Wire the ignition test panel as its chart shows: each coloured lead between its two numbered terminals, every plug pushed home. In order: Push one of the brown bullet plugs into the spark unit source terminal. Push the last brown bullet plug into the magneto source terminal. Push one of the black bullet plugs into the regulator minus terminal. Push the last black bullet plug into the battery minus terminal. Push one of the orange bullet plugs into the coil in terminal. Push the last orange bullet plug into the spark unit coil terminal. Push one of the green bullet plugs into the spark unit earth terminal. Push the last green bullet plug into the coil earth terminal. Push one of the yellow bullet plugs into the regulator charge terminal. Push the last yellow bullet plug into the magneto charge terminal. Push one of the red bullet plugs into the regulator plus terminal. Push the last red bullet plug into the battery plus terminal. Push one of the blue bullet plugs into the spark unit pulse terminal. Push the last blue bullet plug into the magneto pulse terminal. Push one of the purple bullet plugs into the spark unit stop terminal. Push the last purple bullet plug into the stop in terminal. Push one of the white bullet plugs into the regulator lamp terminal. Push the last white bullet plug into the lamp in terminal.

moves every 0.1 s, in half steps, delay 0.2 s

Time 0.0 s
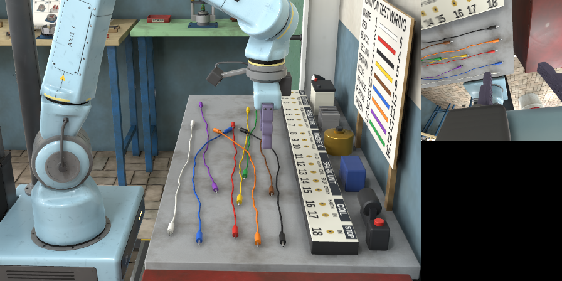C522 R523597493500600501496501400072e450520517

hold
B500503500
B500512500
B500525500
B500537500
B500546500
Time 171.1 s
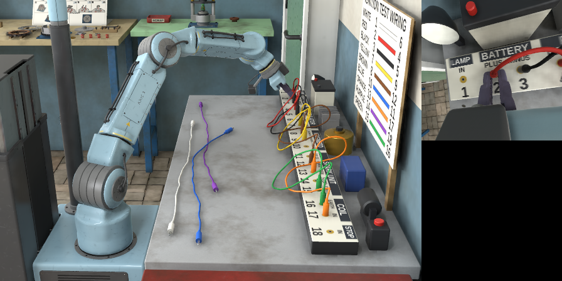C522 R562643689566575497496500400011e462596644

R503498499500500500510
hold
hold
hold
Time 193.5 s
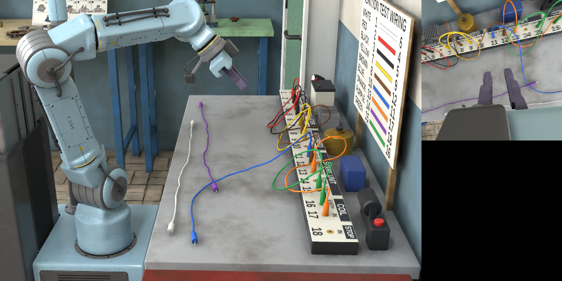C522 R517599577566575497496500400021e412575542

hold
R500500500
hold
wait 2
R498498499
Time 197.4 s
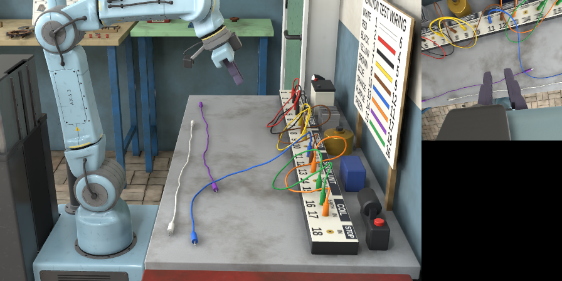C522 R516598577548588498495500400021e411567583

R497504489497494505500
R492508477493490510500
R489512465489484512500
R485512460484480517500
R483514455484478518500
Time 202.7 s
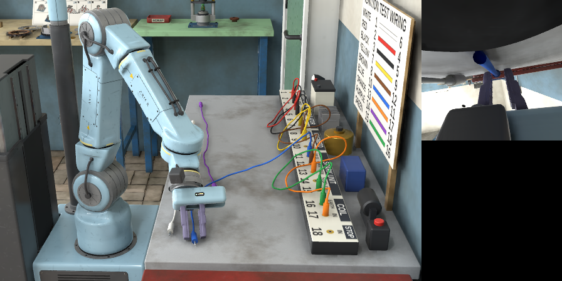C522 R488651489509566426599500512021e439567573

R500506500502500501488
hold
hold
R500502500
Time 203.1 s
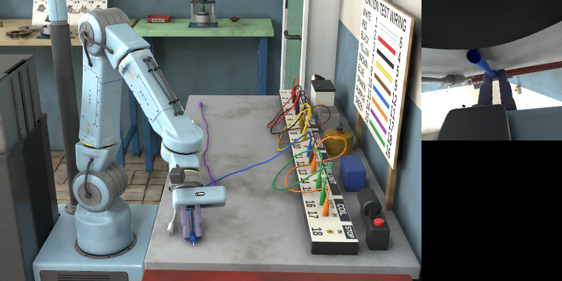C522 R489651489509567426599500512011e439567573

R499490502
R501470503501502498500
R504448509505508494500
R509436518513516489500
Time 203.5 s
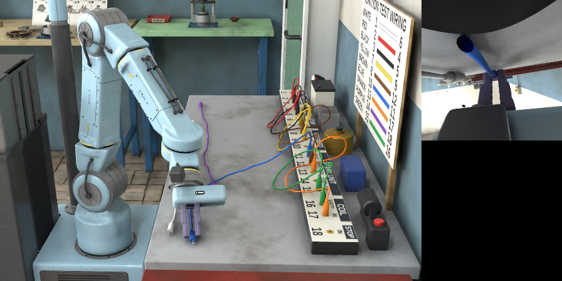C522 R488649489509567426599500512010e438567573

R515434533518520482500
R521440545522522480500
R524452558522524480500
R528464567522524480500
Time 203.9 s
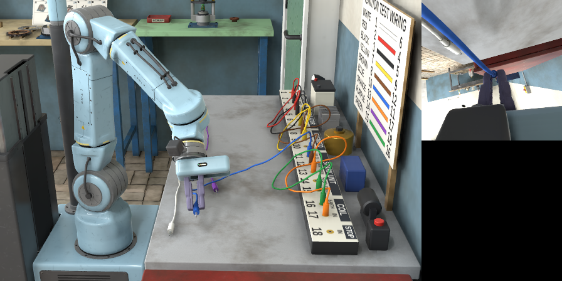C522 R491636495508574433599489500010e430566576

R532472571522524480500
R534478572522522480500
R532482573522522480500
R532482573522524480500
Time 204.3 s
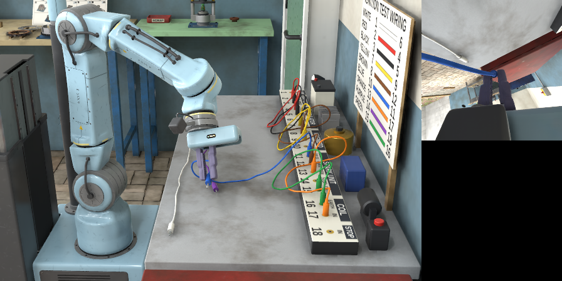C522 R497628509509583445595476479010e425566578

R533482574524524481500
R533484574524522481500
R533484574522522480500
R535482575522524480500
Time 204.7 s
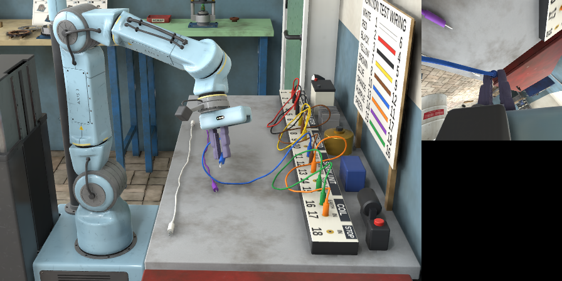C522 R504624526514590458585467458010e423566579

R533482574522524480500
R532482573522522480500
R533482574523522478500
R533482574523524478500
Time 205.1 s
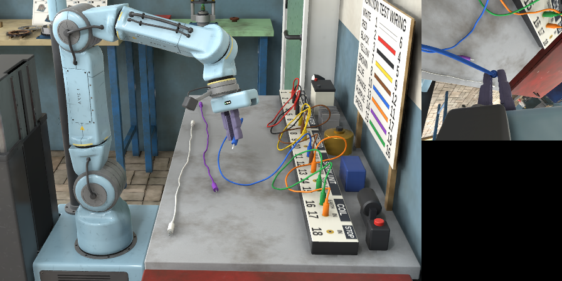C522 R512620543521593470570464439010e423566580

R533482574522524480500
R533482574522522480500
R535482575523522478500
R535484575523522478500
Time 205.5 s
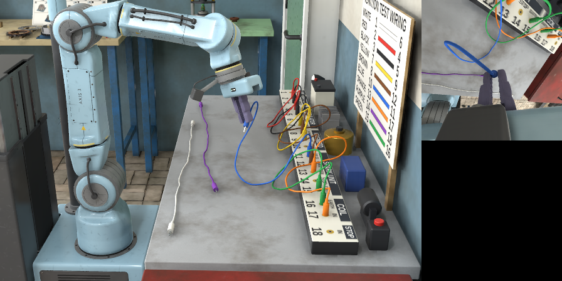C522 R519616559531593480552466421011e422566581

R536488573522522480500
R539490572522522480500
R542496570522522480500
R549506566523524478500
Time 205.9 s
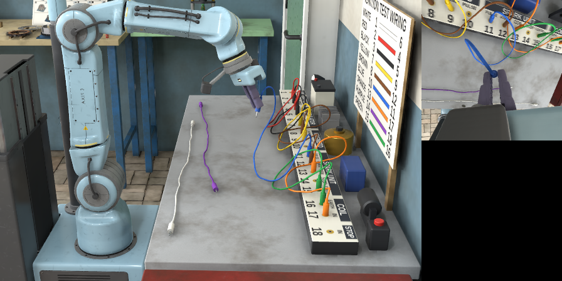C522 R527613576543590489532474409011e423566581

R556520552523524478500
R562532537523522478500
R567542519522522480500
R566548508522522480500
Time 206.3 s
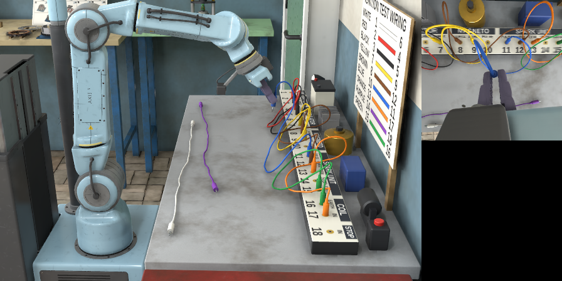C522 R538615589555583495512486402011e428566582

R566554499516516486500
R564558495509508491500
R548554496
R529544497
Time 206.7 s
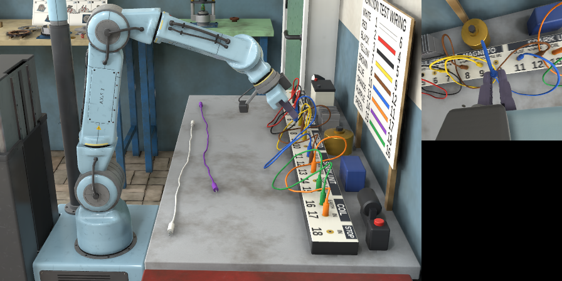C522 R553626590564577498497500400011e439567583

R514530499
R505520498
hold
R500504500
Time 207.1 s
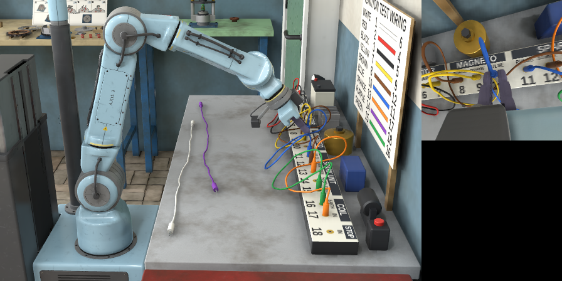C522 R559635590565576498497500400011e449569583

hold
hold
hold
R501508498
R501514498
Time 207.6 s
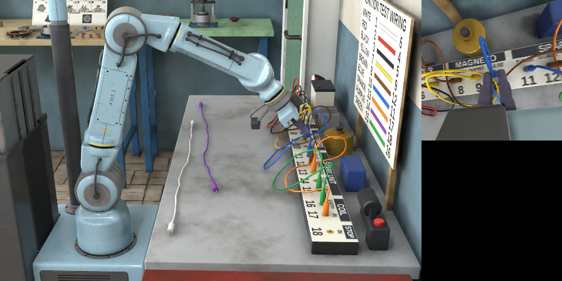C522 R559636590565576498497500400011e449569583

R500514500
R498512499
R498512499
R500512500
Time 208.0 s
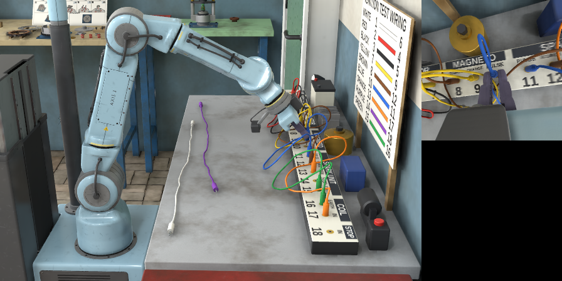C522 R559638590565576498497500400011e450569583

R500510500
R500512500
hold
hold
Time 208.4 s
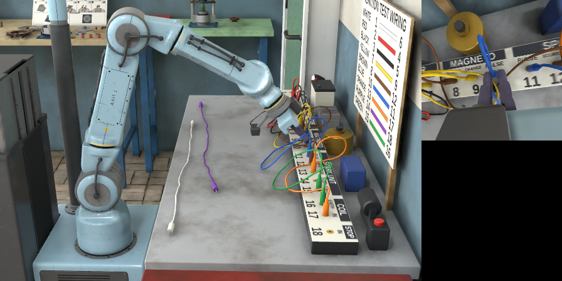C522 R559640590566575498497500400011e450569583

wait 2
R500508500
R500514500
R500520500
R500524500
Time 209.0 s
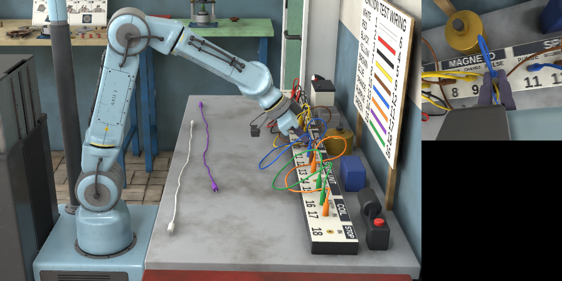C522 R559641590566575498497500400011e451569583

R500524500
R500518500
hold
hold
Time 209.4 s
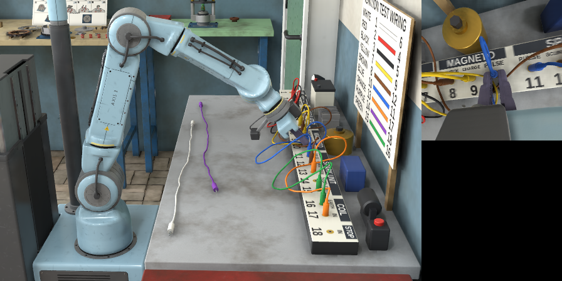C522 R559642590567575498497500400011e451569584

hold
R501510498
R500504500
R500500500
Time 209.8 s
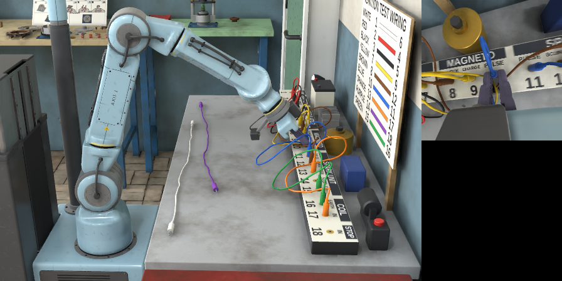C522 R559642590567574498497500400011e451569584

R500498500
hold
hold
R500498500500500500510
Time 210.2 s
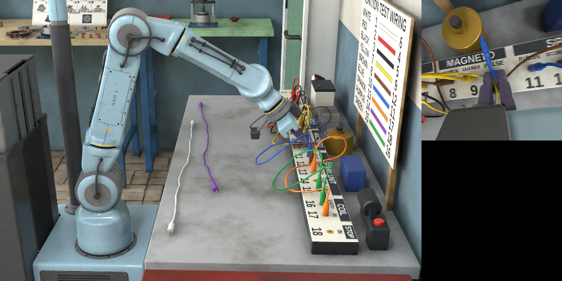C522 R559642590565576498497500400011e451570583

hold
hold
hold
R500500500
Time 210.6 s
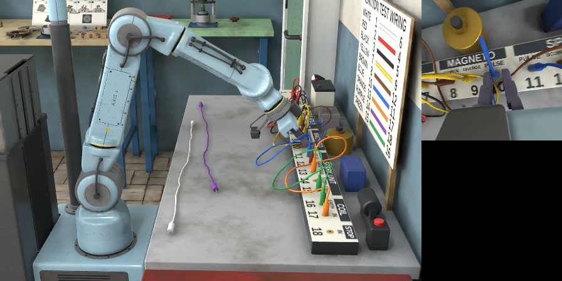C522 R559642590565576498497500400021e451569583

R498500504
R491498504
R481492506
R469476504
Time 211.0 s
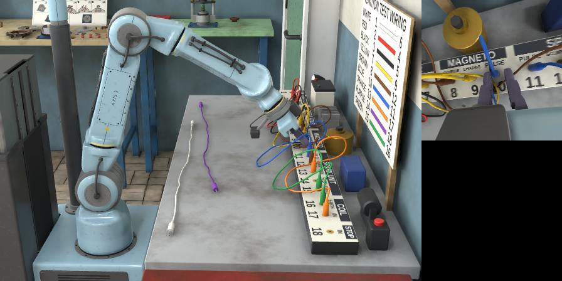C522 R558642590565576498497500400021e451569583

R458458503
R452448502496496503500
R456450502488490510500
R462456500483484516500
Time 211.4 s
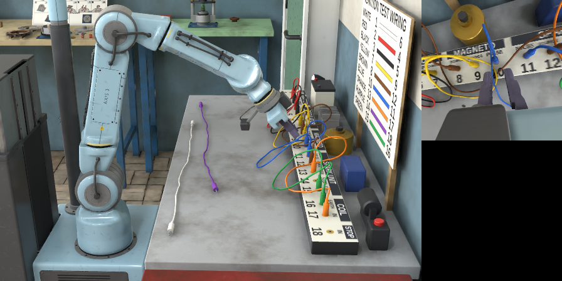C522 R551635591565576498497500400021e443568583

R468464501481480519500
R470470498480478521500
R470474493478478520500
R468478488479478518500
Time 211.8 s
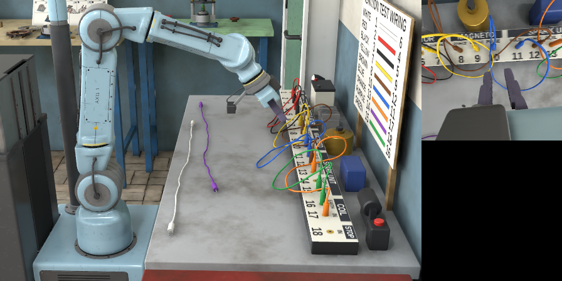C522 R542626591556583496511487401021e435567583

R465482486479478518500
R463486480478478520500
R464492479478478520500
R466498475480478521500
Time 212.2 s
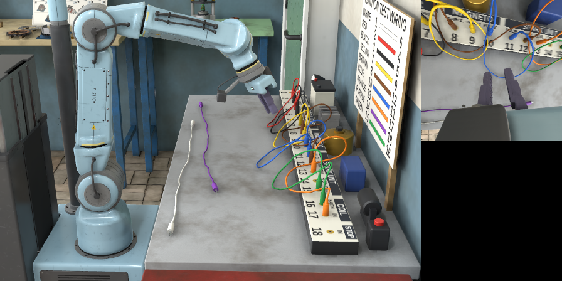C522 R534621588545589490530475408021e431566583

R467502473481478519500
R468506472479478518500
R468508472478478520500
R468510470478478520500
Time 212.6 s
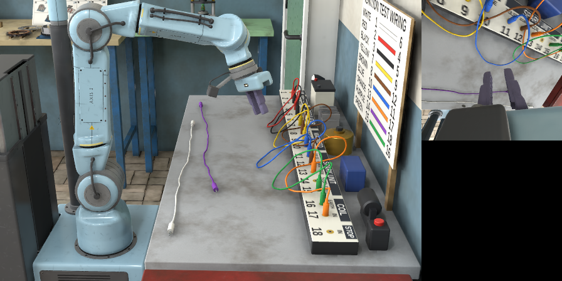C522 R527621583534593483549467420021e429566582

R469514468478478520500
R468514470478480520500
R470512471479480518500
R470512471479478518500
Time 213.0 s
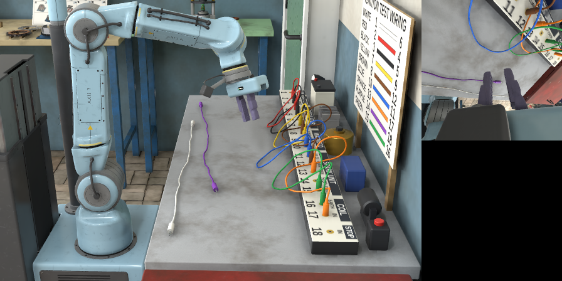C522 R520623576524593472567464435021e427566582

R471512469478478520500
R470512471478478520500
R470512471479478518500
R470512471479478518500
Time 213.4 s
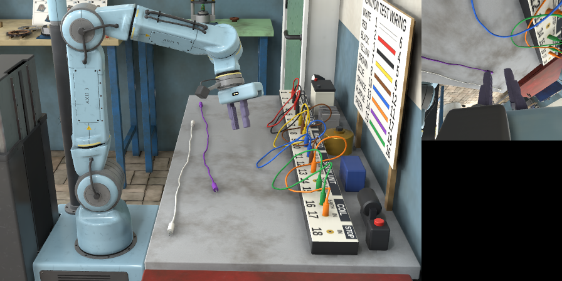C522 R513626569516590460582466454021e425566582

R469512468478478520500
R471512469478478520500
R472512472479478518500
R472514472479478518500
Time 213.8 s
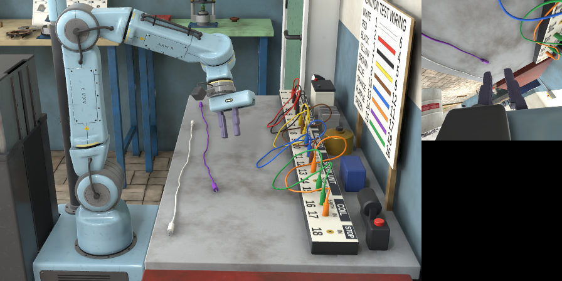C522 R507629562511585449593472474021e422566582

R472516472478480520500
R472518472478478520500
R473520474481478519500
R478524477482480518500
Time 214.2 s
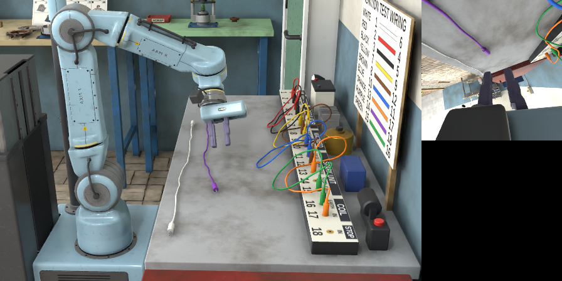C522 R500632556508577437599484494021e419566582

R484528483482480518500
R489528490486484513500
R496528495491492509500
R498522499495496504500
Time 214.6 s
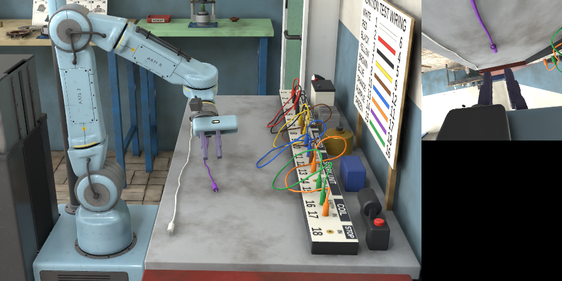C522 R496637551509569428599498511021e418566582

R500512500
hold
hold
hold
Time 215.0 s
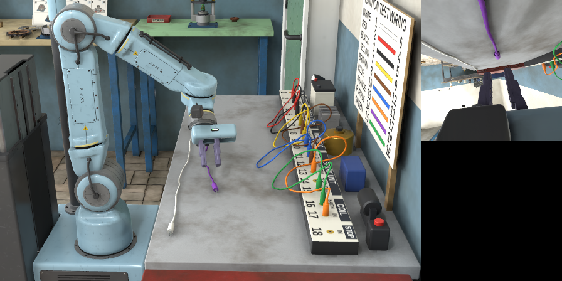C522 R496641551510567426599501513021e420566582

hold
R502508488
R507518474
R509526466500498500500
R510528464
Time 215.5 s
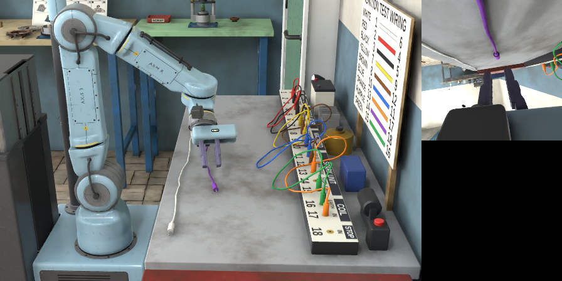C522 R496642550510567426599501514021e421566582

R507528474
R503528486
R501520494
R501512498
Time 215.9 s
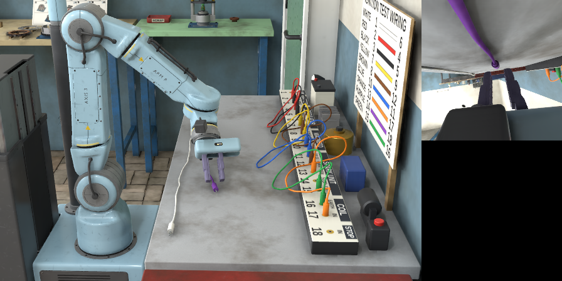C522 R498648543510567426599501514021e426566582

R500506500
R500504500
hold
hold
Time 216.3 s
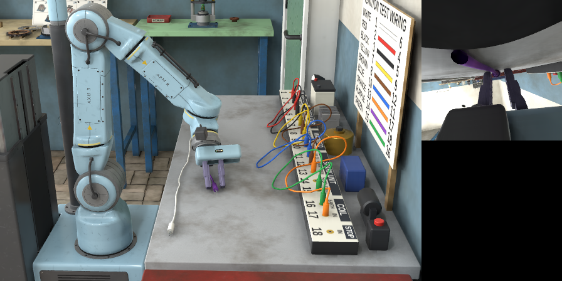C522 R498651542510567426599500514021e429566582

R500504500500498500490
R500504500500498500490
R500504500502500501482
hold
hold
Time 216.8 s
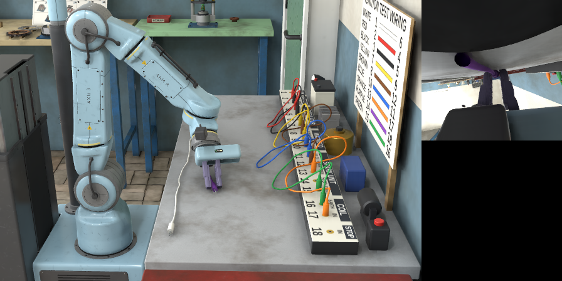C522 R498651542511566426599500515012e429566582

hold
hold
hold
R500496500
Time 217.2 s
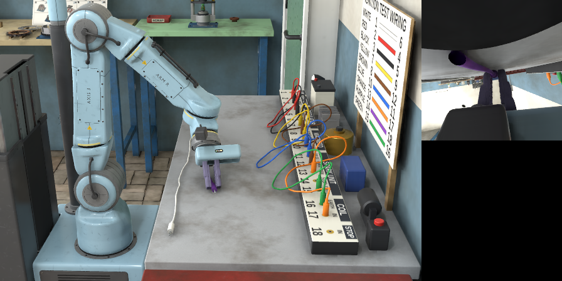C522 R498651542511567426599500515011e429566582

R501480498
R504466497505504496500
R509462500510512489500
R511464501516518486500
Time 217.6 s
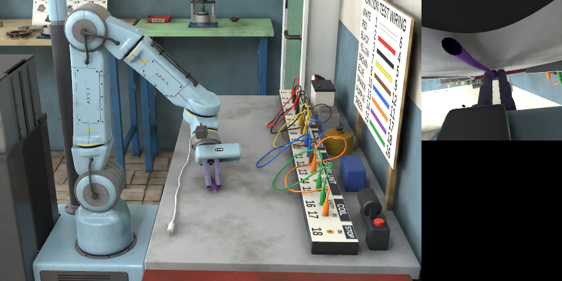C522 R498649542511567427599500515011e427566582

R512464499520522483500
R514466499522524480500
R518466500522524480500
R521468500522524480500
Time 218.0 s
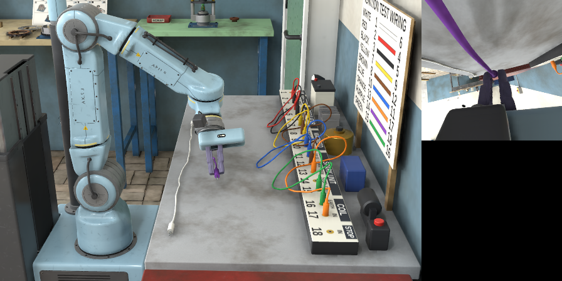C522 R500641542509574433599489502011e423566581

R523470499522524480500
R523472499522524480500
R525472500522522480500
R528476499522522480500
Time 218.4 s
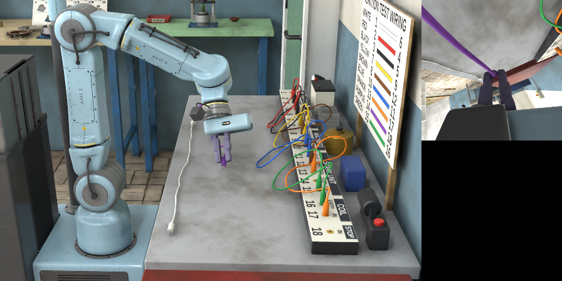C522 R505634542510583445595476481011e423566581

R530476498522524480500
R532476499522524480500
R530478498522522480500
R532480499522522480500
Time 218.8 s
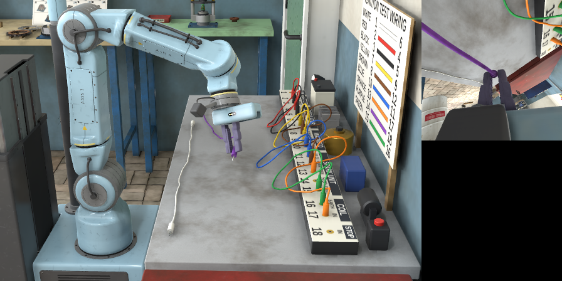C522 R511628542515589458585467459011e425566580

R532480499522524480500
R532480499522524480500
R534480500522524480500
R535482498522522480500
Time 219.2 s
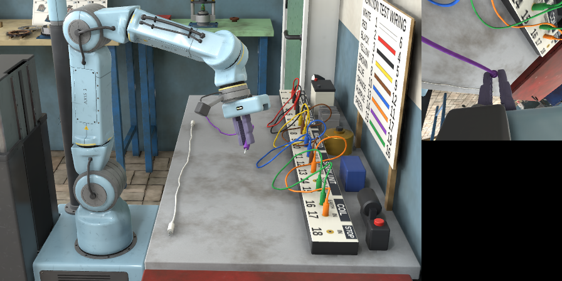C522 R518624542522593470571464439011e429566580

R535484498522522480500
R537486499521524477500
R539490498522524480500
R539494498522522480500
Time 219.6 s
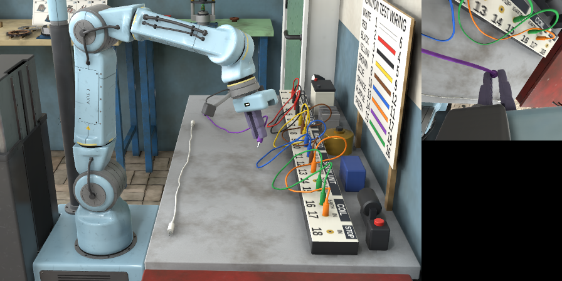C522 R526619542532593481553466422011e433566579

R539498498522522480500
R537502499522524480500
R538506497523524478500
R537510499523524478500
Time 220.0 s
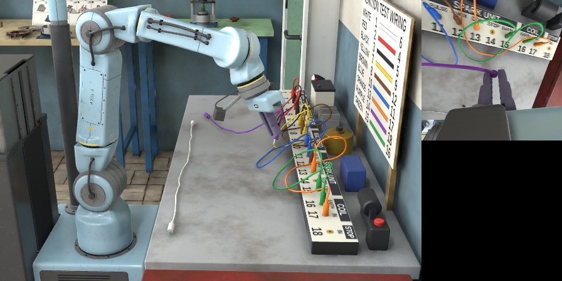C522 R534618542543590490533474409011e437567578

R537514499522524480500
R535518498522522480500
R530520498522522480500
R537530499518520482500
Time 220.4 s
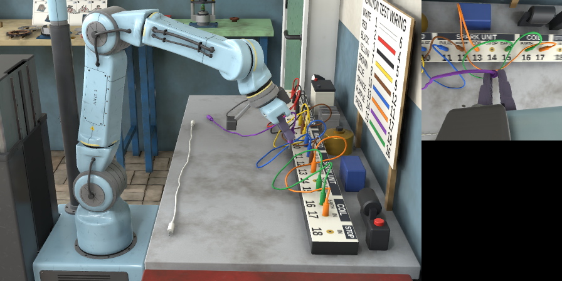C522 R543620541555583495512487402011e441567577

R548544498511512488500
R548552498505506494500
R537548499
R521534500
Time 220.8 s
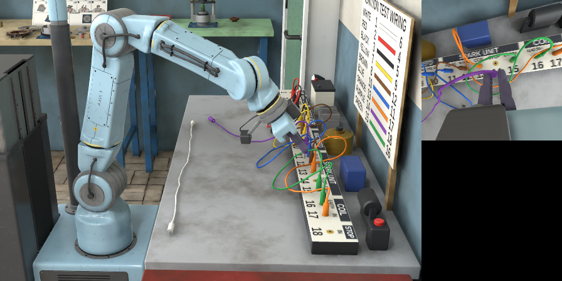C522 R552627541565576498498499400011e447569575

R510522498
R503512499
hold
R499502502
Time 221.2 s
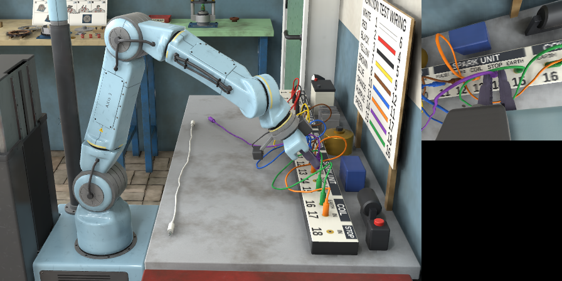C522 R557635541565576498496500400011e453570574

hold
hold
hold
R500506500
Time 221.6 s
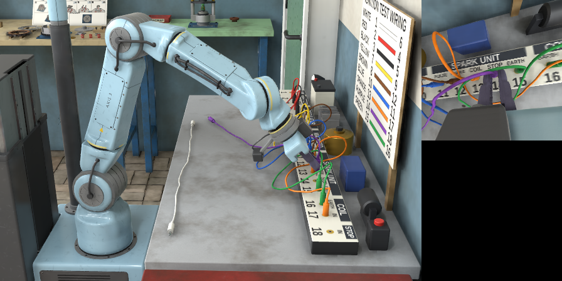C522 R557636541565576498497500400011e454570574

R499514502
R501516503
R500512500
R500512500
R500512500
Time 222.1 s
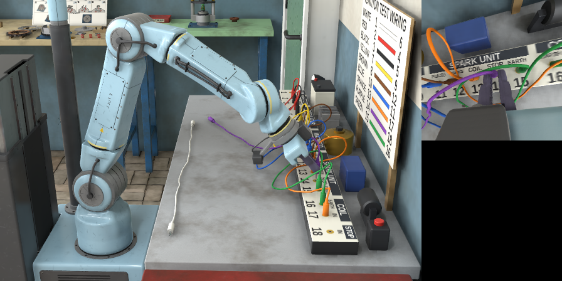C522 R557638541565576498497500400011e454571573

R500510500
R502512501
hold
R502508501
